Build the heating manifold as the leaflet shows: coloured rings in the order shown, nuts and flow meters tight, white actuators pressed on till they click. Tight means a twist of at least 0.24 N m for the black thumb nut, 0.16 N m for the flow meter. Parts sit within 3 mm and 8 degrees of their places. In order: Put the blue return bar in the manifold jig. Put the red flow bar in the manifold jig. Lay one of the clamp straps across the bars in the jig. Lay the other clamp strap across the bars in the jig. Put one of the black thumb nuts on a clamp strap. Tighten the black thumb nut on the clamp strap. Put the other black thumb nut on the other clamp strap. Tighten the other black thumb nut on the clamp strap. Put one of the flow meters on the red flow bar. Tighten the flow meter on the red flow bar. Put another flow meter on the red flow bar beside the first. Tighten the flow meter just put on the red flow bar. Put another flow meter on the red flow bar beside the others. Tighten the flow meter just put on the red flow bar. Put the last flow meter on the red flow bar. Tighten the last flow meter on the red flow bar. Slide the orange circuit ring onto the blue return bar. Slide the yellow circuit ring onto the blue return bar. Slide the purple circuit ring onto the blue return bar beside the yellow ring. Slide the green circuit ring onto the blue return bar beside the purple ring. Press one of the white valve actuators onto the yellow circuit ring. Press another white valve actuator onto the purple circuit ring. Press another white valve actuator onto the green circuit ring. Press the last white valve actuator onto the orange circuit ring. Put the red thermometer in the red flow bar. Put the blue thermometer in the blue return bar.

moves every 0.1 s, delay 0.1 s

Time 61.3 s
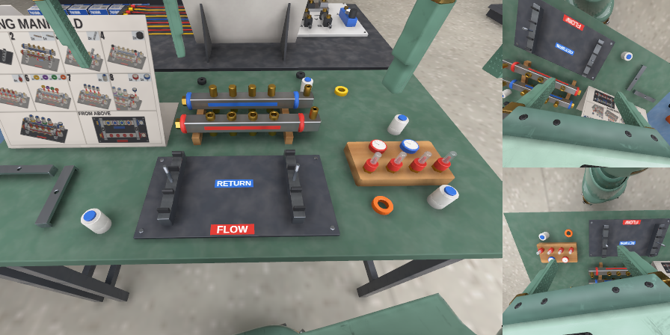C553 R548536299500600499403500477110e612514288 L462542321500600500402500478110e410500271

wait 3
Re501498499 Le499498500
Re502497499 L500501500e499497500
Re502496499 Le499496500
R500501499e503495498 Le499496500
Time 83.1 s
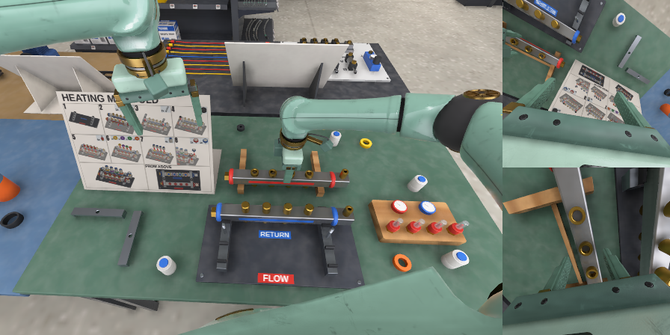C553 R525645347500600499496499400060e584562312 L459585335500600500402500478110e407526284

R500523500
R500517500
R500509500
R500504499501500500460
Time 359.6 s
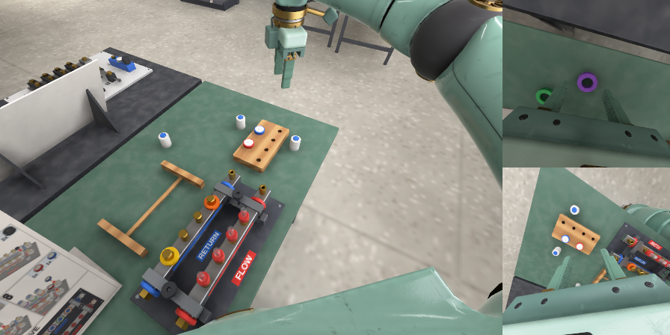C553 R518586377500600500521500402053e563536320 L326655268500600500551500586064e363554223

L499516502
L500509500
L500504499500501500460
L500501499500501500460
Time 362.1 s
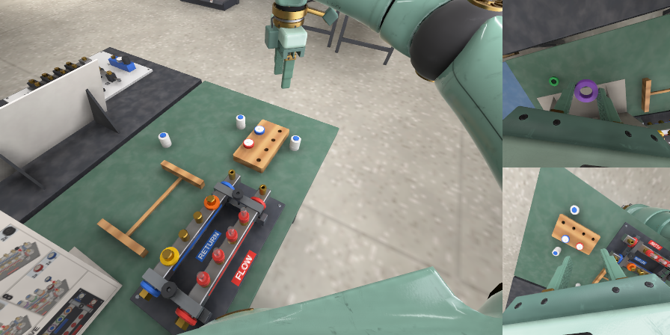C553 R518586377500600500521500402053e563536319 L342609282499600500586501551041e362542212

L544500535500512499500e501497528
L546499533500513499500e502495529
L548499530500513500500e503497527
L549499527501512500500
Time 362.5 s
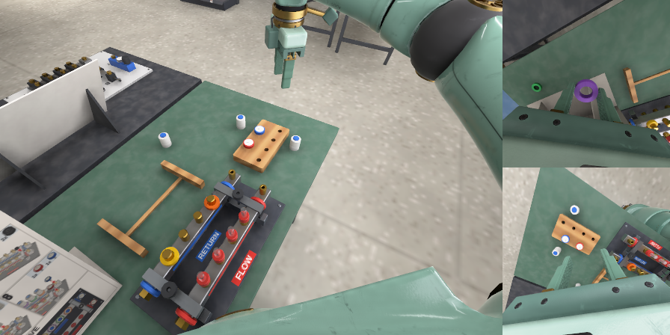C553 R518585377500600500521500402053e563536319 L361609297500600499594500534041e363541224

L551500523500512499500
L553499520500513499500
L554499516500513499500
L555500512500512499500
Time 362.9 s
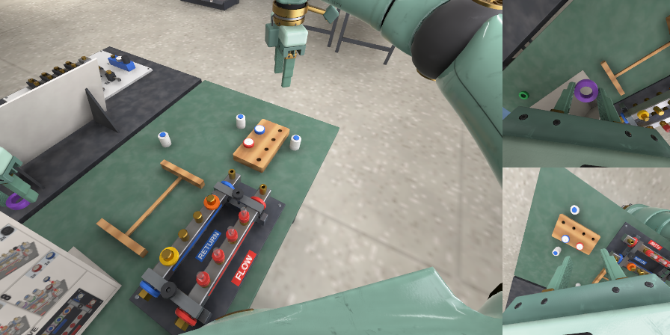C553 R518585376500600500521500402053e564536319 L383608306500600500599500516041e365540236

L556500507500512500500
L556499504501512500500
L557499500501513499500e512496525
L556499495500512499500
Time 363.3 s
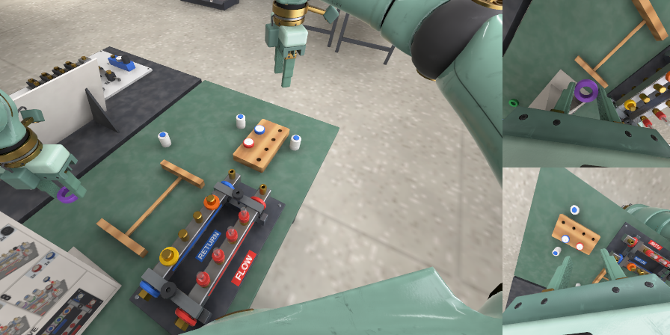C553 R518585376500600500521500402053e564536319 L407608309499600500600501498041e369540247

L556499491500512499500
L555500489500513499500
L555499487500513499500
L554500485500512500500
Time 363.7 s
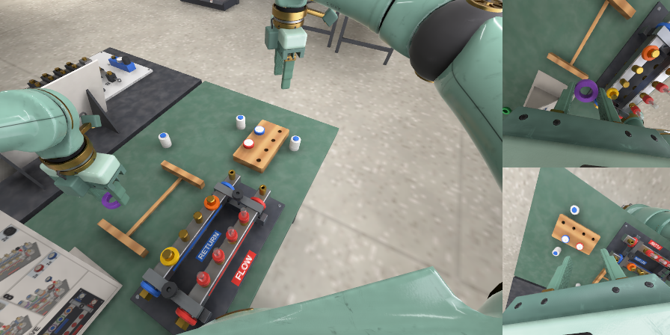C553 R518586377500600500521500402053e563536319 L431609305500600500598500479041e375540258

L553505484500512500500
L550512485499512499500
L541526488499513499500
L530538491500512499500
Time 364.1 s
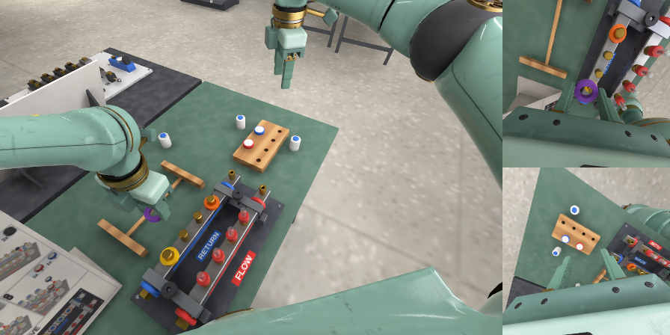C553 R518586377500600500521500402053e563536319 L453613299500600499592500461041e385542271

L516539494501510499500
L505532497501507500500e505521502
L500520499501504500500e502512500
L499509500
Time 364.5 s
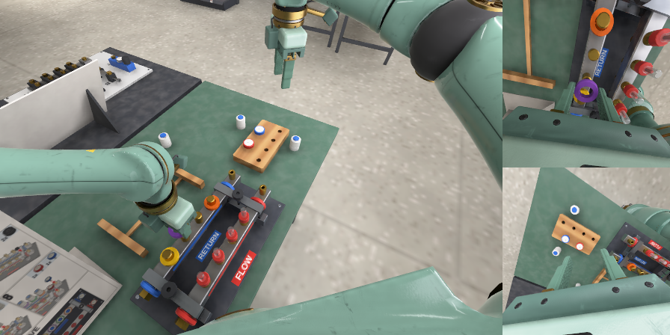C553 R518586377500600500521500402053e563536319 L459628297500600499586500449041e392552275

L499502500500500500500
hold
L500500500
hold
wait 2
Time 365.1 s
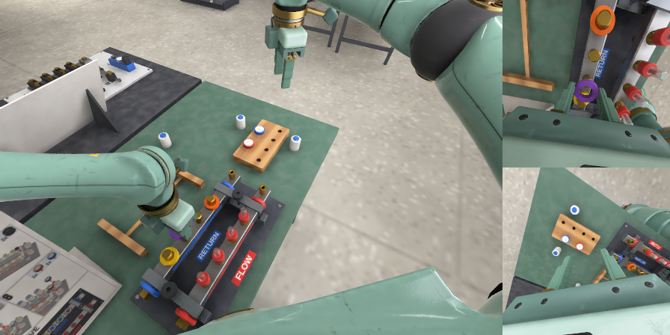C553 R518586377500600500521500402053e563536319 L459629297500600499586500449041e393554275

L501508501
L502516502
L501517501
L501513500
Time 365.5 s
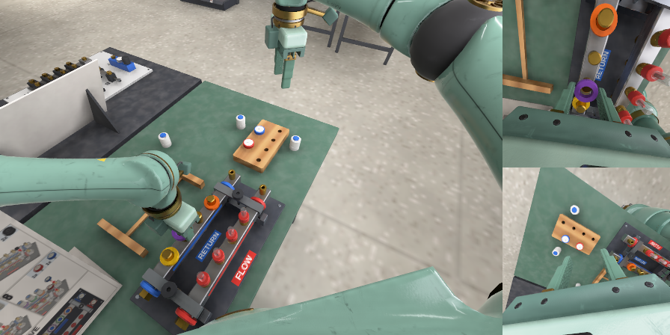C553 R518586377500600500521500402053e563536319 L459634297500600499586500449041e394556276

L500512499
L500513500
L500512500
L500511499
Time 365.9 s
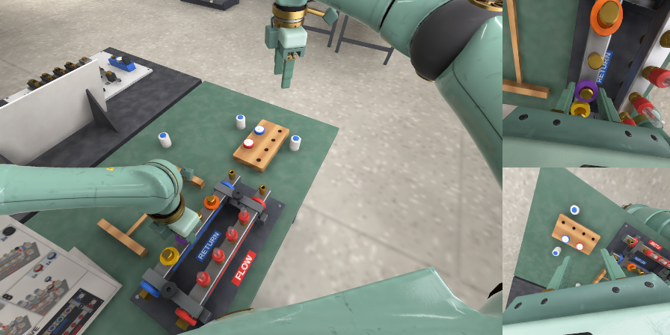C553 R518586377500600500521500402053e563536319 L460639297500600499586500449041e394560275

L500507499
hold
hold
hold
L500501500500500500514
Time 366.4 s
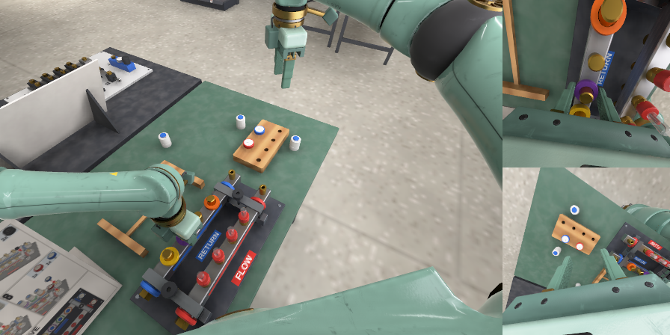C553 R518586377500600500521500402053e563536319 L460642298500600500586500449041e395562275

L500501500500500500512
hold
hold
hold
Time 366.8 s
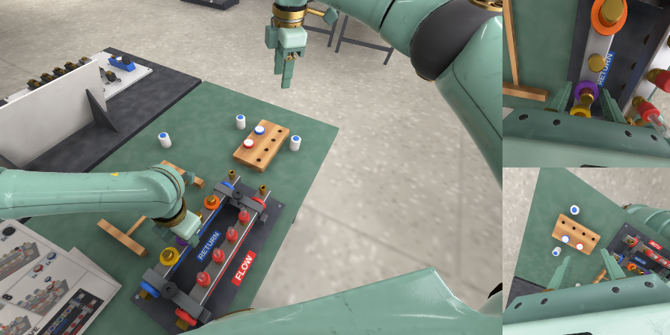C553 R518586377500600500521500402053e563536319 L460642297500600500586500449053e395562275

hold
L500489499500499500510
L500477499499498500500
L500464500499495500500
L500454500498492501500
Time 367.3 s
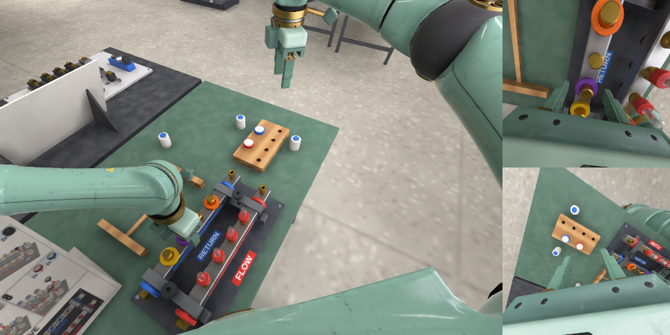C553 R518586377500600500521500402053e563536319 L460637297500600499587500450063e394559275

L500447499498491501500
L500444499498490501500
L500445499497490501500
L499445499497490501500
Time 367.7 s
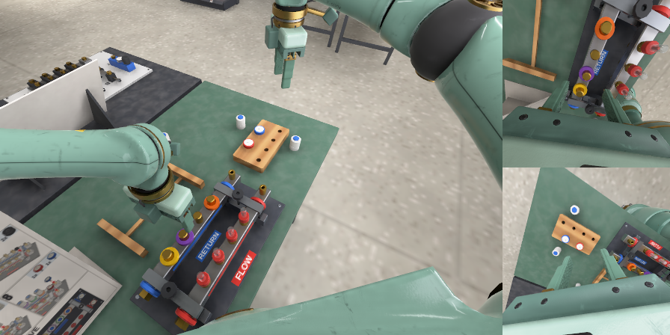C553 R518586377500600500521500402053e563536319 L459616297499600497592500462063e392544276

L492447496497490501500
L483451492497490501500
L470462486497490500500
L458475481497489500500
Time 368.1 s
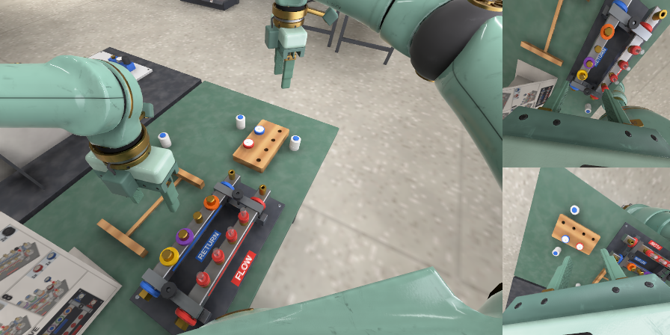C553 R518586377500600500521500402053e563536319 L455594296499600494597500476063e389527272

L451488478497489501500
L449496477497490501500
L449499477497490501500
L449500477497490501500
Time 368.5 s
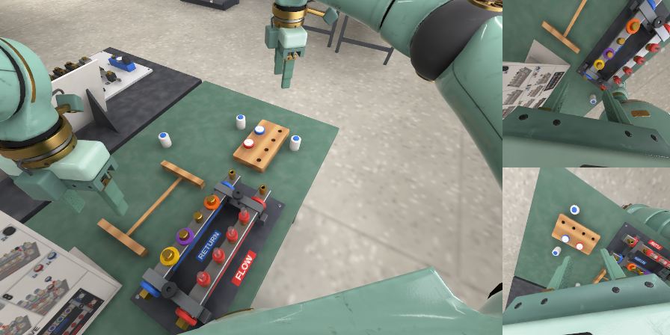C553 R518586377500600500521500402053e564536319 L436587287500600490600499491063e375524254

L449500477497490501500
L448500477497489501500
L449501478497489500500
L449501478497490500500
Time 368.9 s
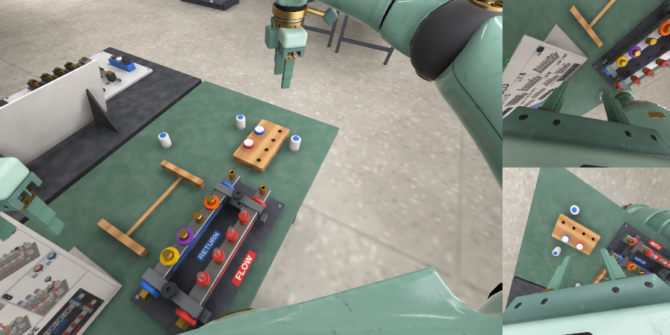C553 R518586377500600500521500402053e563536319 L415587278502599487600499507063e365530232

L449500477497490501500
L448500477497490501500
L449500478497490501500
L449500478497490500500
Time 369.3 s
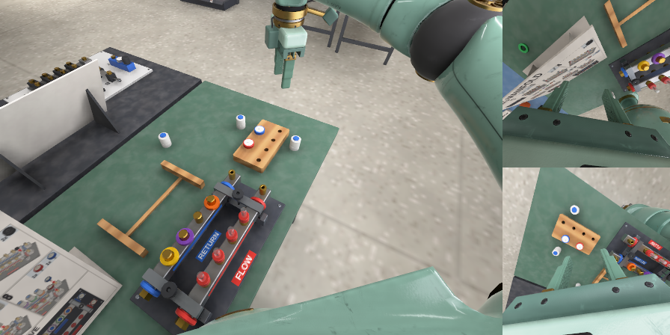C553 R518586377500600500521500402053e563536319 L393587269505599484598499522063e362537211

L449500477497489500500
L449501477497489500500
L449500477497490500500e505511482
L449500478497490500500e504509488
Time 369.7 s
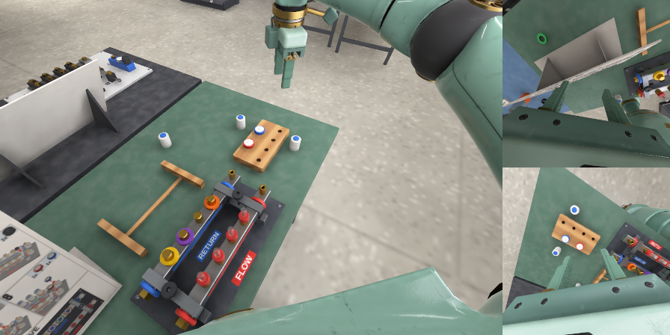C553 R518586377500600500521500402053e563536319 L372587260509598482593498537063e364543198

L449500478497490500500
L449500477497490500500
L449502476497490500500
L451506478497490500500
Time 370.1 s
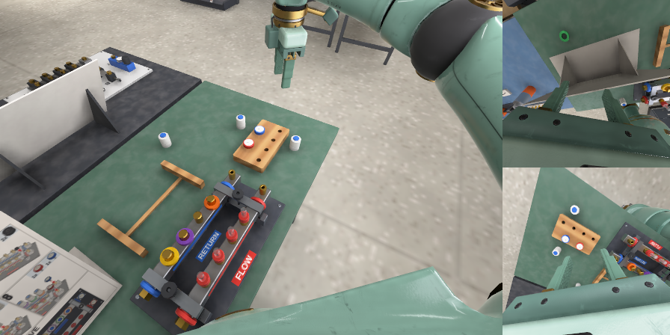C553 R518586377500600500521500402053e563536319 L350587252513597480587498550063e365545194

L456518481498490500500
L463531483498490500500
L476542488498490500500
L488550494498490500500
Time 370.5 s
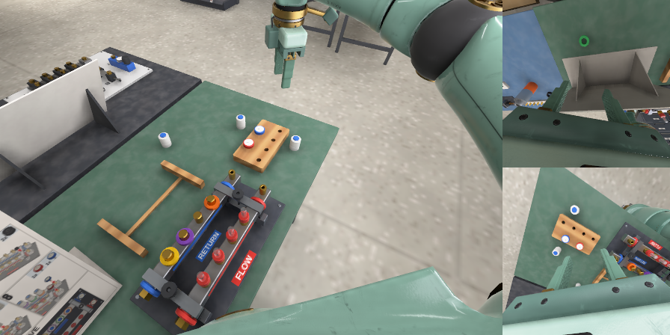C553 R518586377500600500521500402053e564536319 L332594244518596479578498562063e364544196

L496554497498490500500
L499555498498490500500
L499554499499490501500
L499554499499490501500
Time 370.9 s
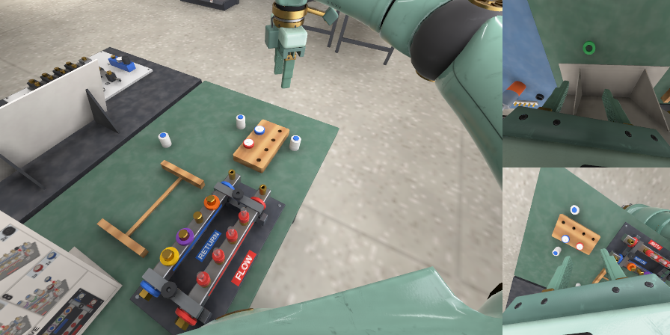C553 R518586377500600500521500402053e563536319 L329617242524595479568499573063e363544202

L499554499499489500500e499514532
L499552500500490500500e501525528
L500547499500491499500e504529525
L500535499500494500500e504526519
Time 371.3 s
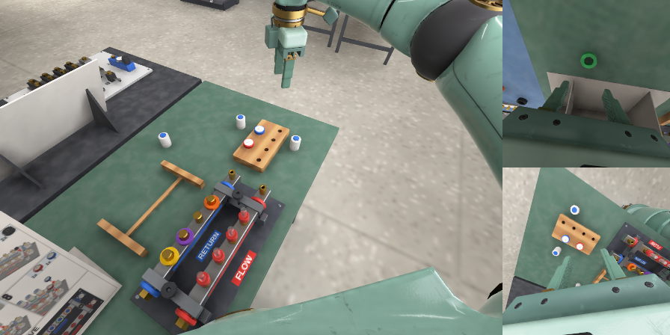C553 R518586377500600500521500402053e563536319 L329639243528594481556500583063e362549215

L500519499500497501500e502517509
L500509499e502508502
hold
hold
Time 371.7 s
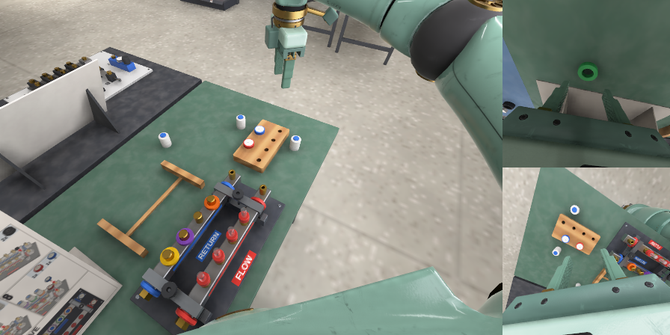C553 R518586377500600500521500402053e564536319 L329650243530594482551500586063e364557220

hold
hold
hold
L500500500501493502500
L500500501502486504500
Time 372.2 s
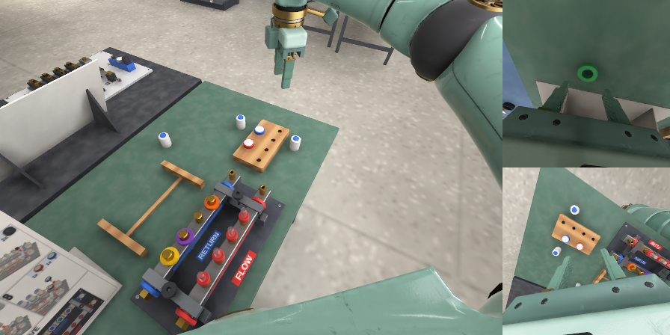C553 R518586377500600500521500402053e563536319 L329650243529594483551500586063e364557220

L499499501503483505500
L499499502503483505500
L499500501502483506500
L499500501501483506500
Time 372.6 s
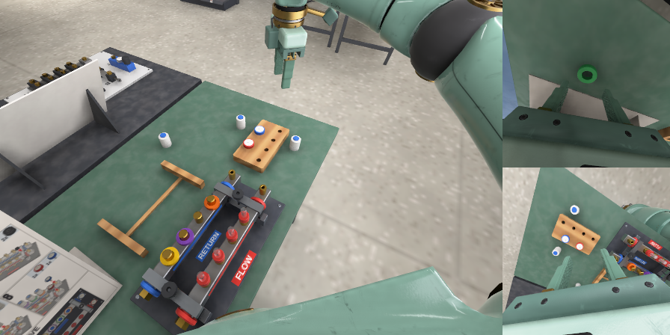C553 R518586377500600500521500402053e563536319 L329650243526596492530500595063e363554215

L499499501501483505500
L499499502501483505500
L499500501501483506500
L499500501500483506500
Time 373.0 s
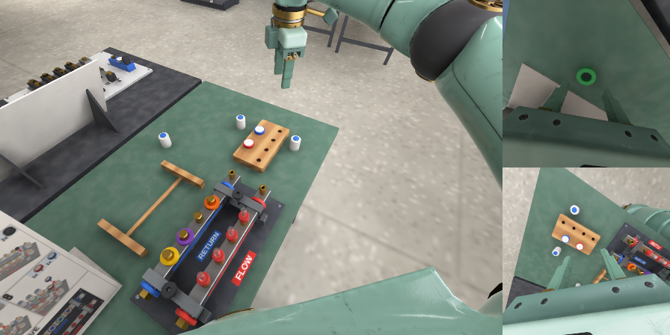C553 R518586377500600500521500402053e563536319 L328650244519598499505500600063e363551210

L499499500499484506500
L499499501499484506500
L498500500499483506500
L499500500499483505500
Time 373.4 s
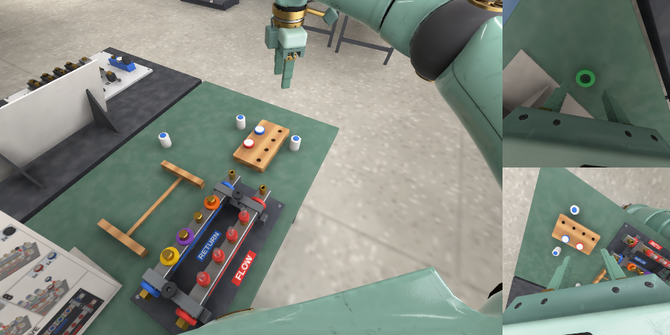C553 R518586377500600500521500402053e563536319 L328650244510599502481500598063e363548206

L499500499499483505500
L499500499498483505500
L499499499497484505500
L499499499497484505500
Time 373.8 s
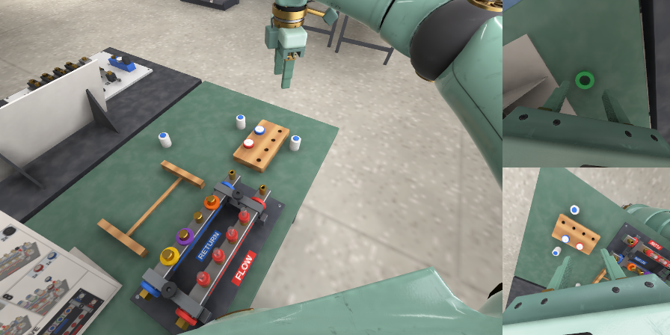C553 R518586377500600500521500402053e563536319 L327650244502600501456500590063e363547204

L499500499497483505500
L499500498496483505500
L500500498496484504500
L499499498496483504500
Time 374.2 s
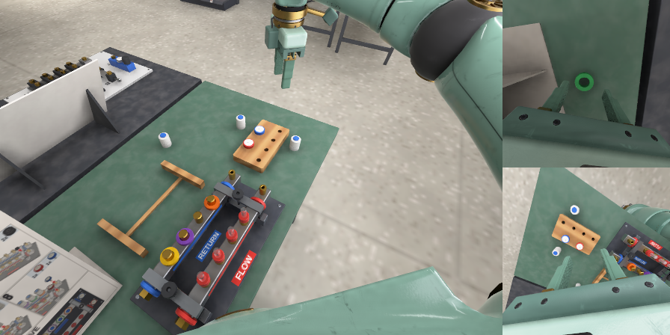C553 R518586377500600500521500402053e563536319 L326650244495600496435500576063e363547204

L500499499496483504500
L500499499496483503500
L500500498495483503500
L500500498495483503500
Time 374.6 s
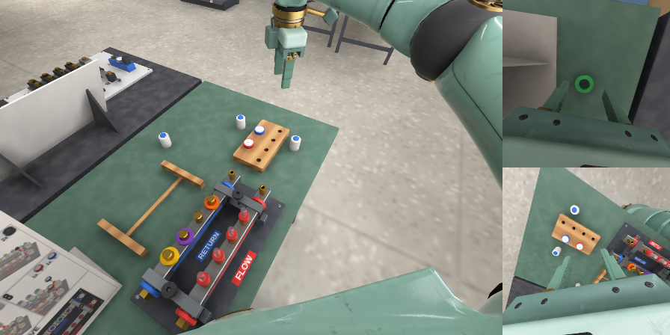C553 R518586377500600500521500402053e563536319 L326650243492599488418500558063e363548205

L501499498495484503500
L501499498495484502500
L501499498495483502500
L501500499494483502500
